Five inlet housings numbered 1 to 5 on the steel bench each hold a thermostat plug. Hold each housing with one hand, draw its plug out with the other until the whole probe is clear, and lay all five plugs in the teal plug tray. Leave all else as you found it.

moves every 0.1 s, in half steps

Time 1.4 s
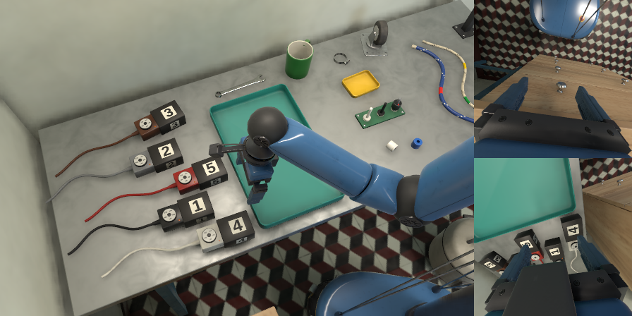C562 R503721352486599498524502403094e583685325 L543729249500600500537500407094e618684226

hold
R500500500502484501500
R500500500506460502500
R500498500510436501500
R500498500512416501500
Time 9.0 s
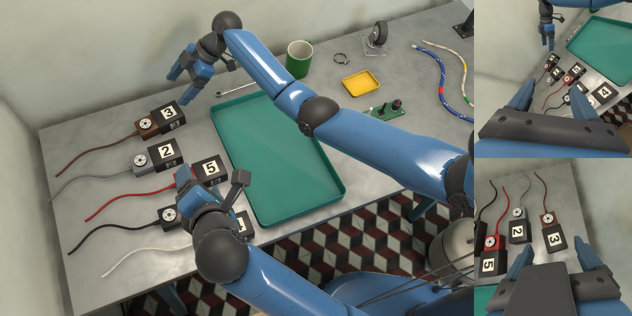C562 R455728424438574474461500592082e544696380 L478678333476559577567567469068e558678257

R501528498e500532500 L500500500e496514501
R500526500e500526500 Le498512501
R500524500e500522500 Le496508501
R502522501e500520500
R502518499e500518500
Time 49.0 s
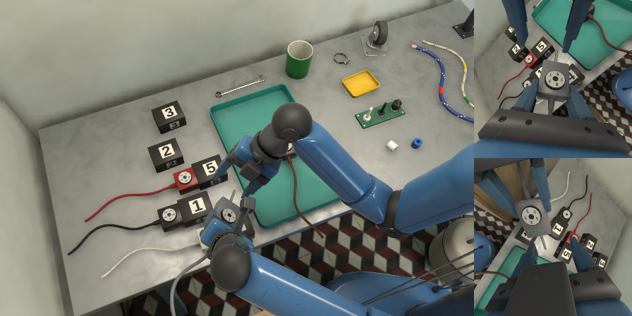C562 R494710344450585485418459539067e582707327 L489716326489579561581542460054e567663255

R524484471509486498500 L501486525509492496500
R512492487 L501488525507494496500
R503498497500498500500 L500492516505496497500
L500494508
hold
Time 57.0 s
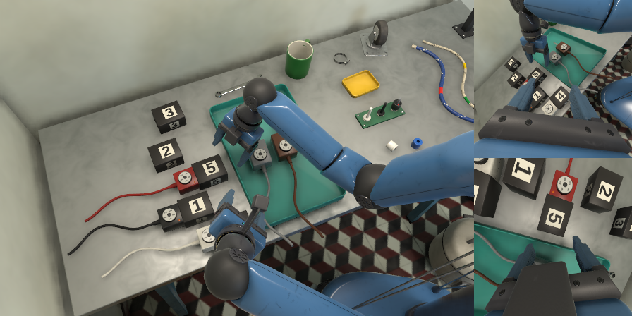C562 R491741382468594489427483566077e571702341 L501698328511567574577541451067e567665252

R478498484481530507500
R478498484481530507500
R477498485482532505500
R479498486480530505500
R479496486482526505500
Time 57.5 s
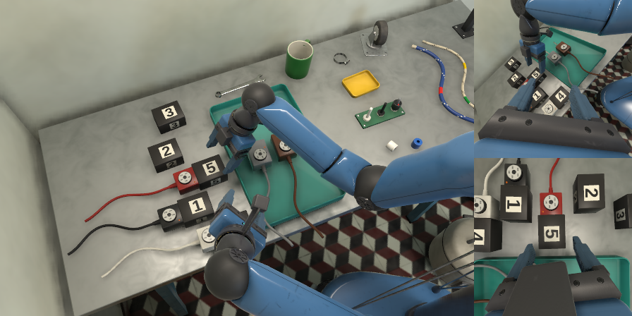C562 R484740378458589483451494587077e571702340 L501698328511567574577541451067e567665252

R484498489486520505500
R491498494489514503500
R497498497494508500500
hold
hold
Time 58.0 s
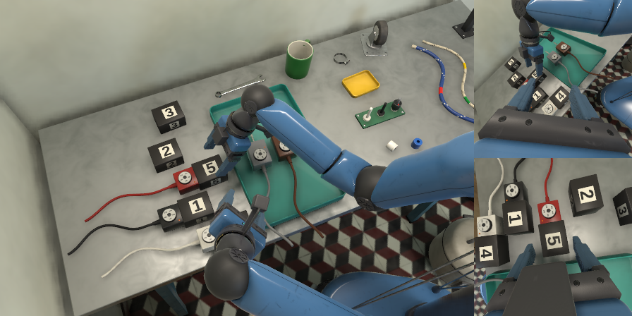C562 R482740376454587481462500593077e571702340 L501698328511567574577541451067e567665252

R500500500
hold
R498506499
R495516496
R489530493
R482544491
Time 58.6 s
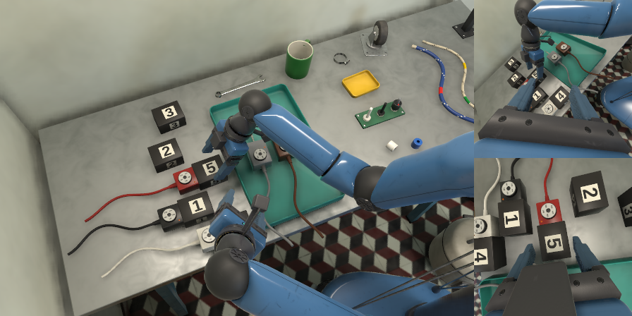C562 R480745375454587481462500592077e571702339 L501698328511567573577541451067e567665252

R480542490
R484532491
R489520495
hold
R500500500
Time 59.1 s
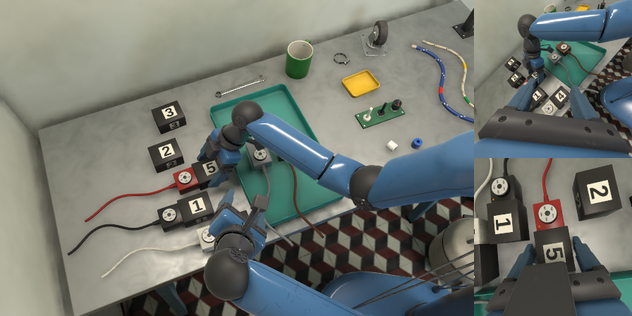C562 R476752374454587481462500592077e569702340 L501698328511567573577541451067e567665252

R502498501499500502460
R502500501499500502460
R500500500500500500460
hold
R501498498500500500460
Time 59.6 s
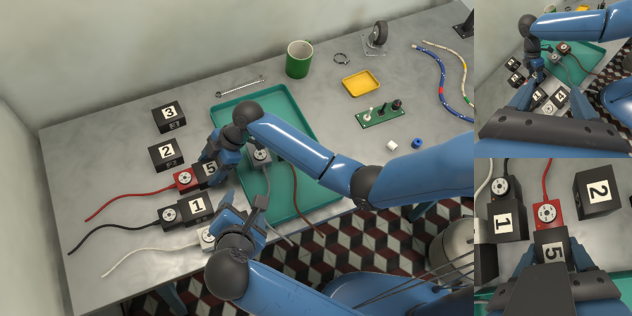C562 R477752374454587481462500592065e569702340 L501698328511567573577541451067e567665252

R501498498500500500490
R500496500500500500490
R500486500499500502490
R500470500498500506500
R500448500497500510500
R503430497497498512500
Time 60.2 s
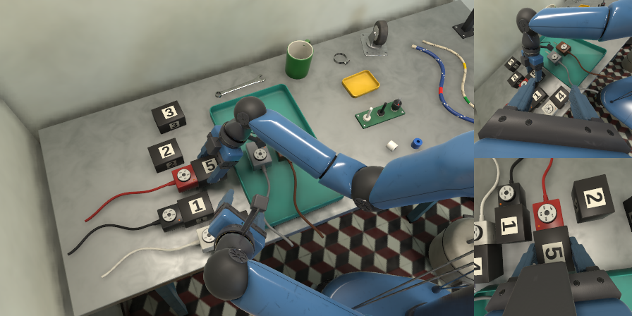C562 R476746374451585480462500592065e570702339 L500698328511567573578540451067e567665252

R513424489498492514500
R529428479500484515500
R541436470504476516500
R549444464508472517500
R552448462510470515500
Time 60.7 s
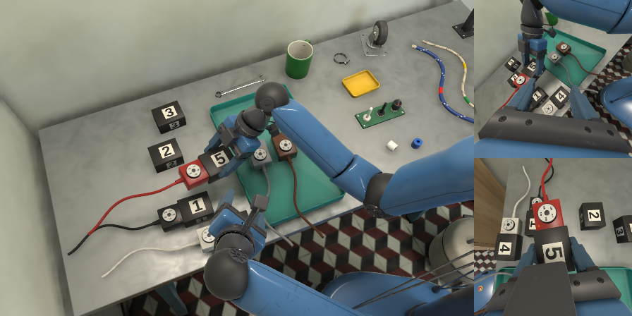C562 R485728368444578473448491585065e578705336 L500698328511567573577540451067e567665252

R554452461510470515500
R554454461510470517500
R552454460510470517500
R552454462510470517500
R554454463510472517500
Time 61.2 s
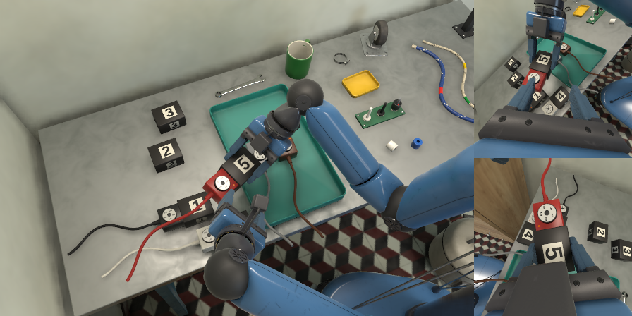C562 R499715357441573465429474565065e587708329 L500698328511567574577540451067e567665252

R551458464510474517500
R544462468508476517500
R532472475505482512500
R519482484504490507500
R508490492
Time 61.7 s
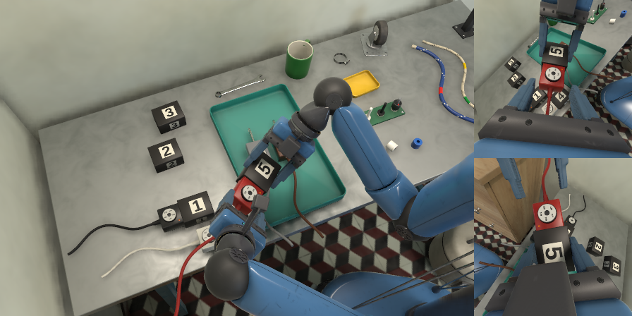C562 R510706350440569460422460549065e593708325 L501698328511567574577541451067e567665252

R502496499499498502500
hold
hold
hold
hold
L503506505
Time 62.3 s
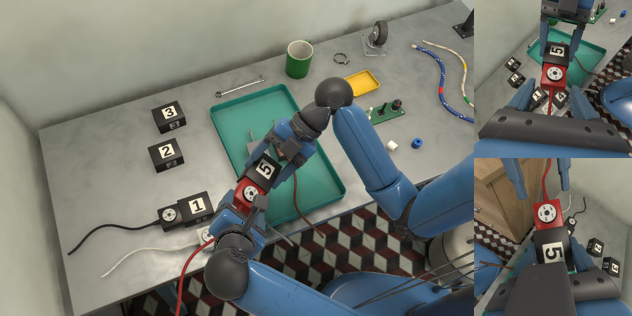C562 R510706349440568459422460548065e593708325 L501698328511567573577541451067e567665252

L503512513
L504520524
L504526530
L504524524
L502516515
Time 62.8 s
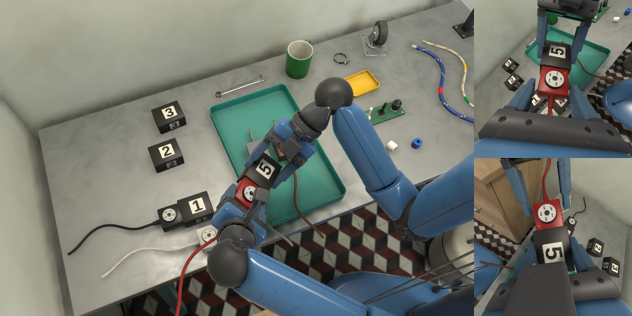C562 R510706349440568459422460548065e593708325 L501704334511567573578540451067e566662255

L502506507
hold
hold
L500498500500500500460
L500500500500500500460
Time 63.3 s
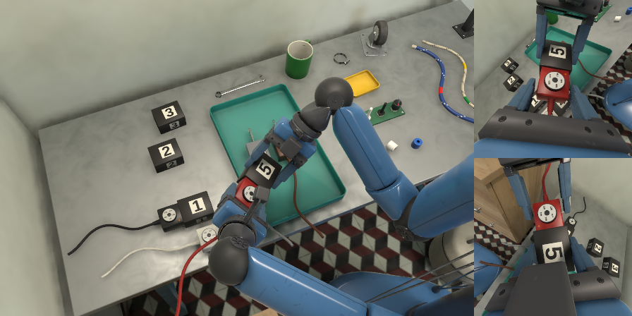C562 R510706349440568459422460548065e593708325 L501705335511567573578540451067e566661256

L500498500500500500460
hold
L502498499500500500460
R502498499499500502500 L502500501500500500490
L501500498500500500490
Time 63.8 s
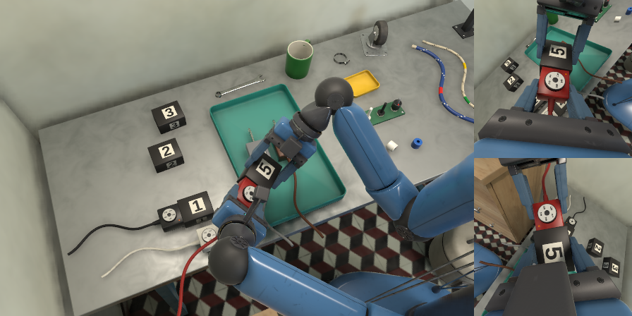C562 R510706349439568459422460548065e593708325 L501705335511567573578540451054e566661256

L496496491500500500490
L491494481
L484492469
L479490457
L472486445
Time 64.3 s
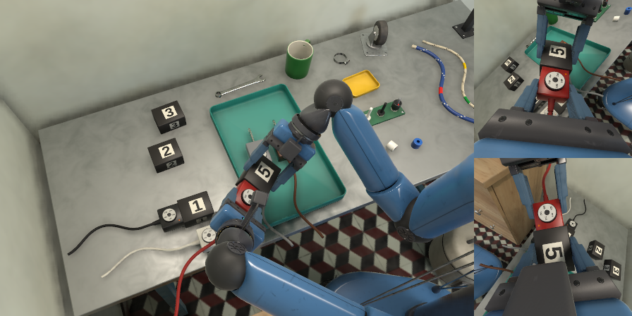C562 R509706347439567458422460548065e593708324 L500704332512566574577540451055e566661254

L466484435
L459480422
L457480416
L466482435
L484490467
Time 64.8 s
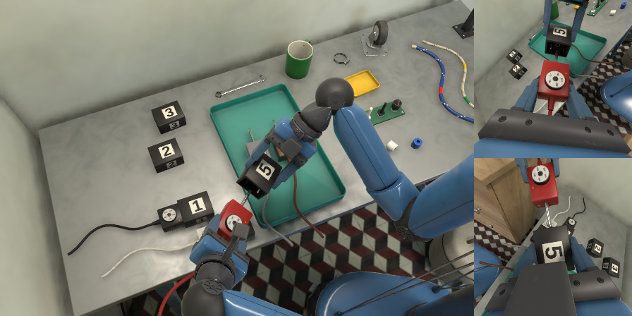C562 R510706349439568459422459548065e593708325 L492701316511567574578540451055e561659246

L494494486
hold
hold
hold
hold
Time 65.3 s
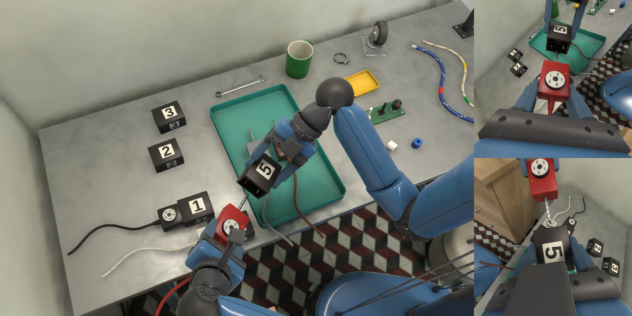C562 R510706349439568459422459548065e593708325 L491700314511567573578540451054e560658246

R495502503499502498500 L498498501499498504500
R489510509497506495500 L492500508496496507500
R478518519496512491500 L487504519491492510500
R468528525494518486500 L479504525488490515500
R461534531493522481500 L473506530485488519500
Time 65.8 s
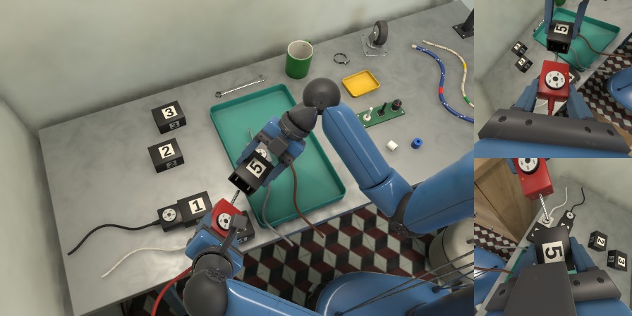C562 R504712354441572462425469558065e590708327 L487701318500573568576544453054e561658248

R458538534493524481500 L470504533484486521500
R457540536493526481500 L473504532486486521500
R457538536493526481500 L476502527489488518500
R455538535495526482500 L483500516492490512500
R455538535495528482500 L491498510495494509500
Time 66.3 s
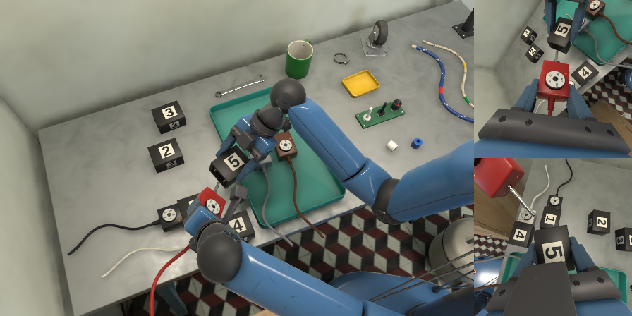C562 R491723364447580470437487577065e581706334 L481703325481579559574551456054e563656255

R458538534494528484500 L497500503
R458540534496528484500
R458544532496528484500
R461548531495526486500
R470554525496520491500
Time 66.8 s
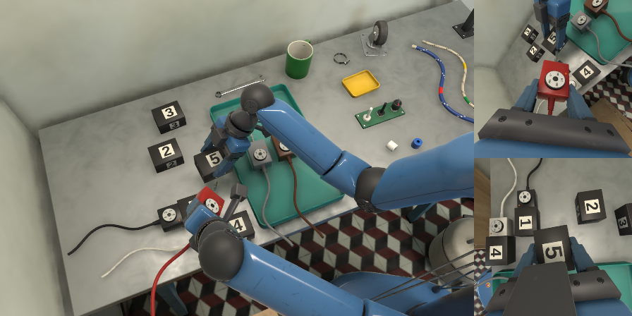C562 R479736373453586479457499590065e571703339 L480703326480579559574551456054e564657256

R481556518498514493500
R492558508
R499554502
R502542499502502501500
R502528501502502501512
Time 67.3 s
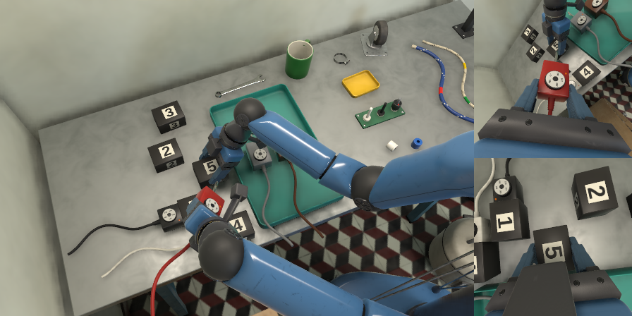C562 R477751374454587481462500593065e570702339 L480703326480579559574551456054e564657256

R502512501
hold
R502500499
R502498499
R504490501
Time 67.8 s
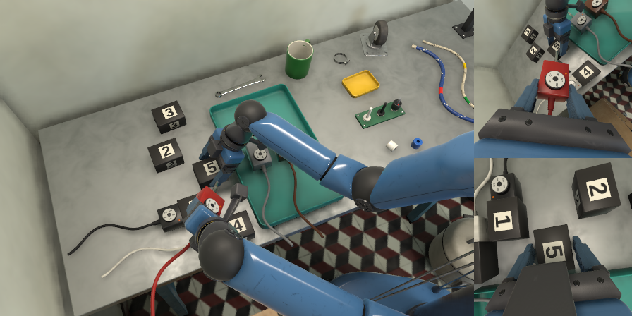C562 R478751374454587481462500593077e570702339 L480703326480579559574551456054e564657256

R506476502500500500490
R512458501500498500500
R517442498502496501500
R525432484508488502500
R530430467513480506500
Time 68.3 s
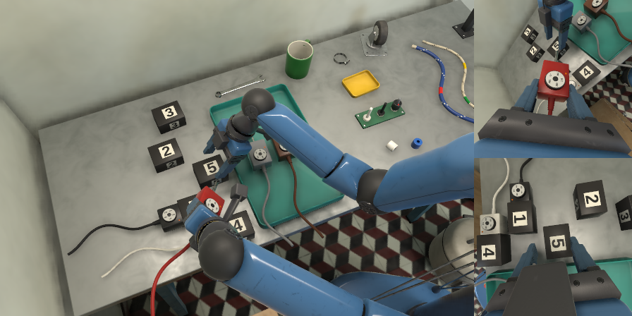C562 R482737372453587482456495590067e573703338 L480703326480579559574551456054e564657256

R531438455517474507500
R530446450519472507500
R530452450519472507500
R531454448519470507500
R529454448519470507500
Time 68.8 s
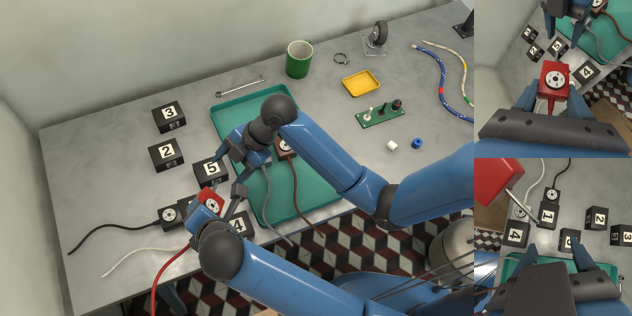C562 R491723359452586485436476573067e580706331 L480703326480579559574551456054e564657256

R528452450519472507500
R530454450519472507500
R530454450519472507500 L502500501
R525458453517474505500 L511508505501500496500
R521464460515478504500 L522516510505500491500
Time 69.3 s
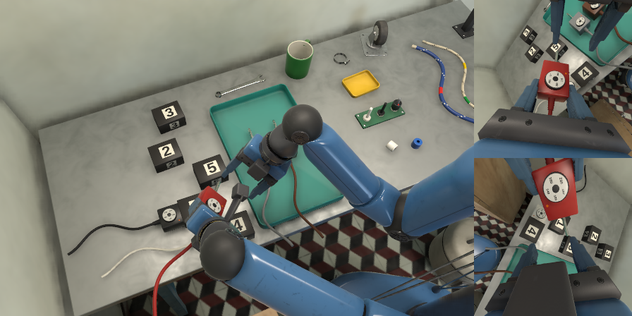C562 R498710345450586489422461549067e586708325 L482704327482579559575550457054e564657256

R516474473512484503500 L538530519508502486500
R511484484506490502500 L551540524512504480500
R505492491502494501500 L544534520509502482500
L527520514507502489500
L515510506504500495500
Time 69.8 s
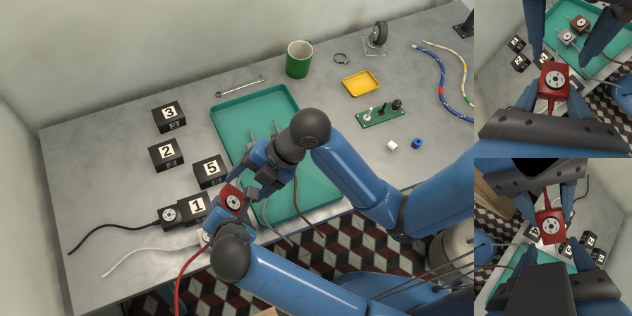C562 R500707342449586489419458541067e587708324 L492712332494575565580543458054e566661256

hold
R502500501
hold
hold
hold
R494508498
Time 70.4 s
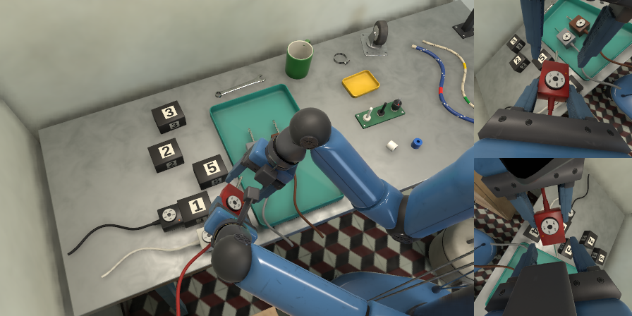C562 R500707342450586489419458541067e587708324 L492712331494576565581542459054e567661256

R488520497
R482532497
R478540496
R482534497
R488522499
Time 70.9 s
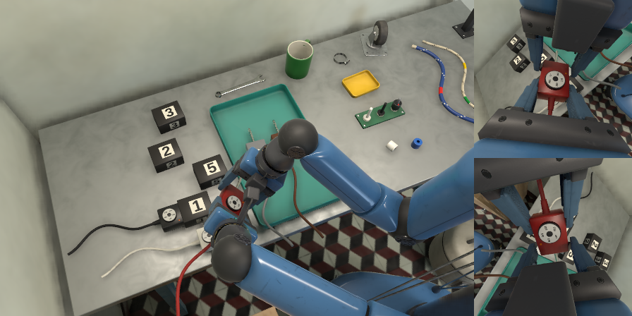C562 R496716341450586489419458541067e588708323 L492712331494576565581542459054e567661256

R494510498
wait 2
R500500500500500500460
R500500500500500500460
R500500500500500500460
hold
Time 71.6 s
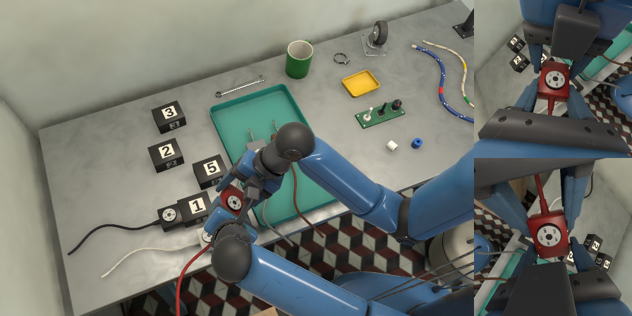C562 R495718341450586489419458541063e588708323 L492712331494576565581542459054e567661256

R502498501500500500460
R502498501500500500490
R502498501500500500490 L500498500500500500513
R502498499500500500490
hold
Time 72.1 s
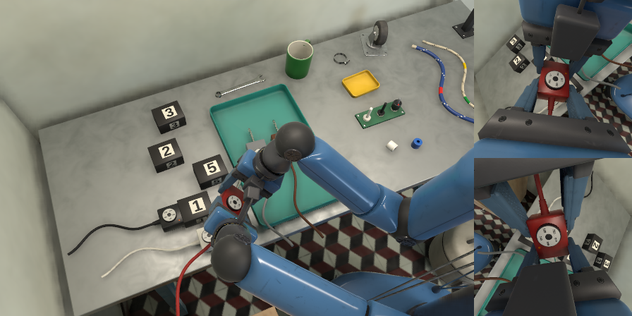C562 R495718341450586489419458542055e588708323 L492712332494576565581542459058e567661256

hold
R500498500
hold
L501500498
L500492492
R501500502 L502480484
R506502510502498501500 L505466472
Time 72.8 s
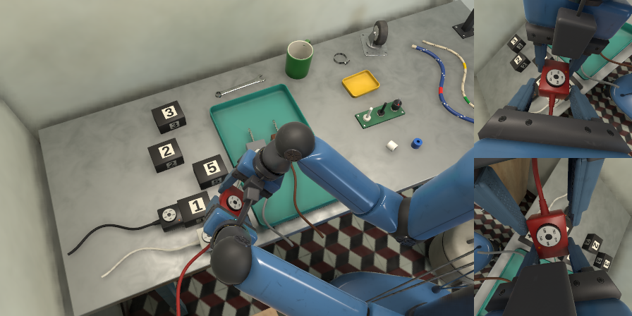C562 R495718342450586489419458541055e588708323 L492710330494576565581542459067e567663255

R510504524505494497500 L508456465502502499500
R519510545508490494500 L515456475504508495500
R527516568511486491500 L521462491506512491500
R533520584514482487500 L523468506509514490500
R535522592514478485500 L525476515509514490500
